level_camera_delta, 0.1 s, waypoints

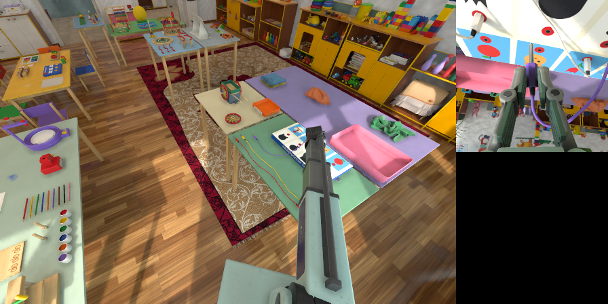R 529 795 722, 49 82 31, -67 12 73, 14. Base. Camera 944, 0 75 66, 100 0 0

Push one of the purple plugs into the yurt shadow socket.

R504537528520514497486 B500500500
